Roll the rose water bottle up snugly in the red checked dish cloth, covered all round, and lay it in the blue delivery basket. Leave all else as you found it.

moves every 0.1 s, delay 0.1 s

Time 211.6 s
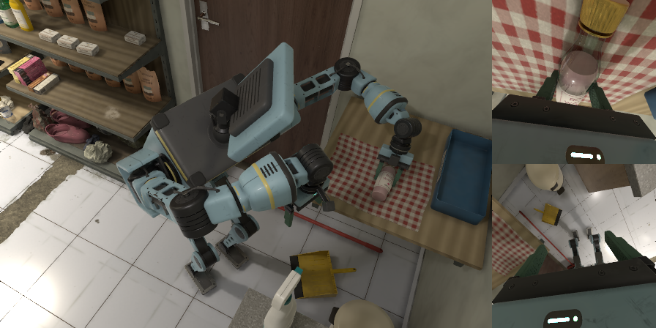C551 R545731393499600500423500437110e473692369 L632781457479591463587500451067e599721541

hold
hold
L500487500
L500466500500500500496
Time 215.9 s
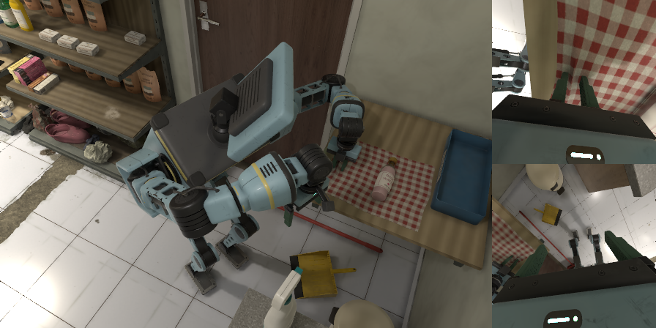C551 R544731393499600500423500437110e473692369 L594784477500600500587500450018e594746552

L505503498500500500491
L505503498
L505503498500500500495
L506503497
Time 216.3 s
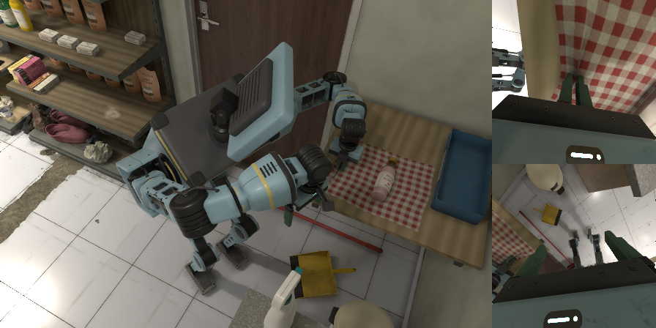C551 R544731393499600500423500437110e473692369 L595784476499600501587501450002e594743551

L505503497
L504502498
L503500499
L502496499
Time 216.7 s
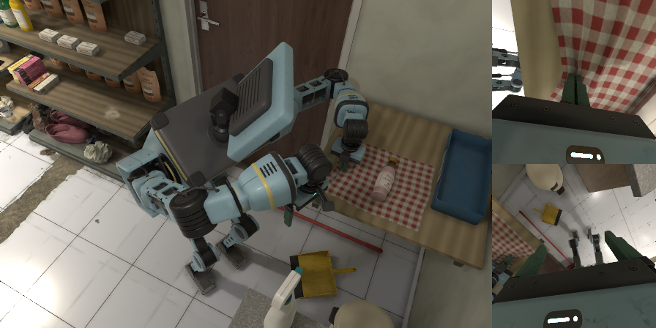C551 R545731393499600500423500437110e473692369 L597784475499600501587501450002e595740551

L502493499
L501494499
hold
hold
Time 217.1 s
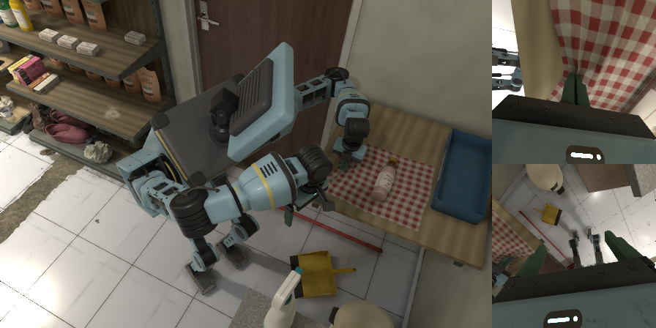C551 R545731393499600500423500437110e473692369 L597782475500600500587501450002e595738551

hold
L508489496
L517478492
L524476487
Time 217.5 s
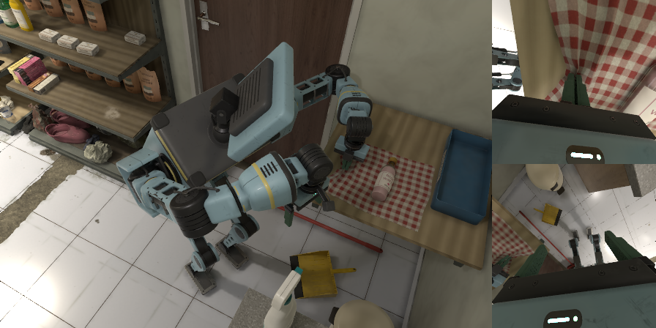C551 R545731393499600500423500437110e473692369 L601778473500600501587501450002e595730549

L529478483
L533480481
L535481481
L535486480
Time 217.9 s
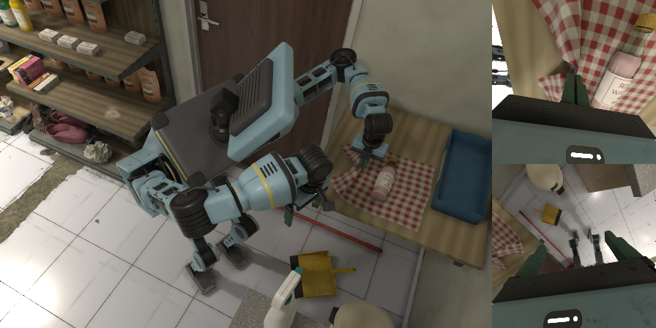C551 R545731393499600500423500437110e473692369 L615769465499600501587501450002e596709539

L535491480499500499500
L537496480
L537499480
L537501479
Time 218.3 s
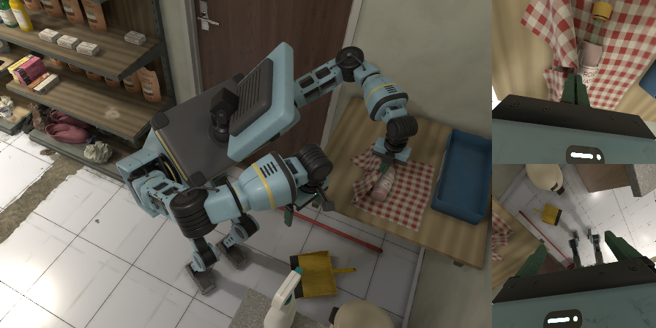C551 R545731393499600500423500437110e473692369 L631767456499600501587501450002e599701525

L536504480
L530511484
L521519489
L510524495
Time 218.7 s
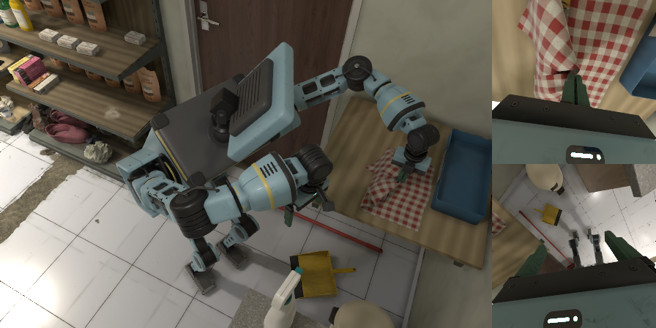C551 R545731393499600500423500437110e473692369 L643771449499600501587501450002e602702512

L501525500
L493521505
L487516508
L482508510
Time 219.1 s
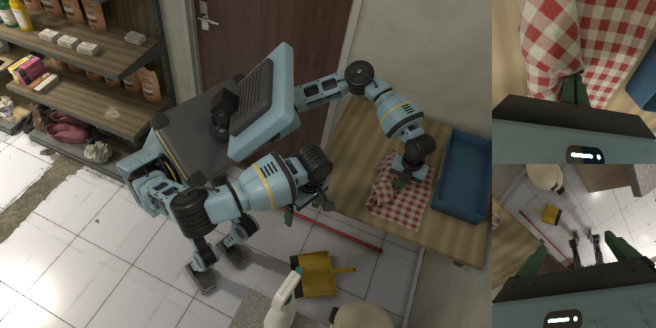C551 R545731393499600500423500437110e473692369 L641780451500600501587501450002e603705514

L478503512
L477502514
L477501513
L477501513e496506522
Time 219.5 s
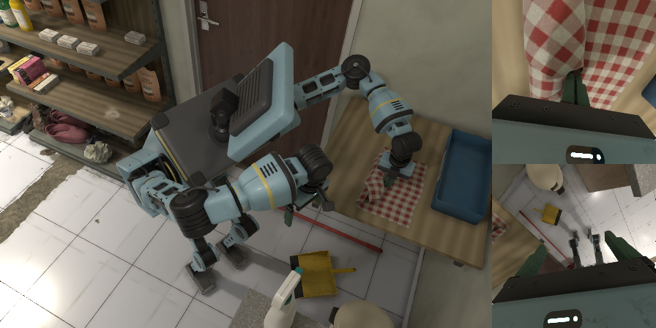C551 R545731393499600500423500437110e473692369 L631781456500600500587500450002e601705524

L477501513e496508522
L478502513e496508520
L480501511501500500512e496506517
hold
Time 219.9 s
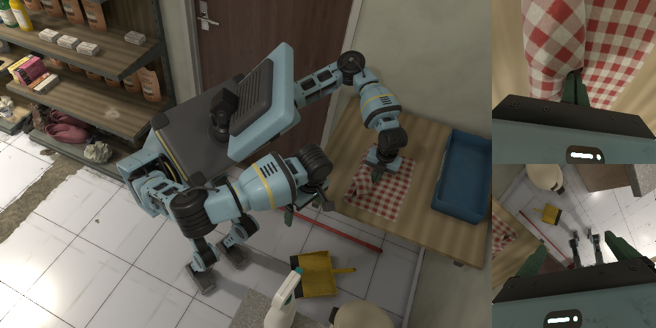C551 R545731393499600500423500437110e473692369 L622781461500600500587500450006e599708533

L500497500500500501512
L506485497
L506472497500500500503
L502464498500502500500
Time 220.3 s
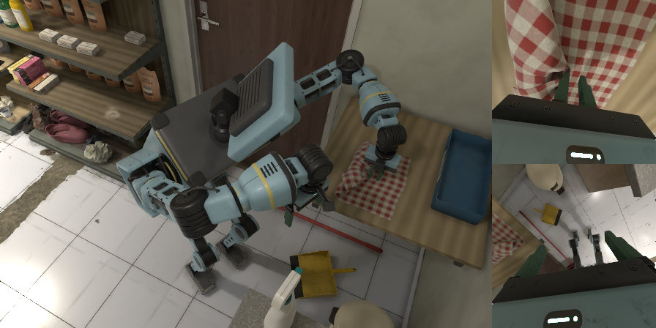C551 R545731393499600500423500437110e473692369 L623773461500600501587500450021e598706532

L497464501500505500503
L488476505500511500500
L480491509500515500503
L477499511500517500500
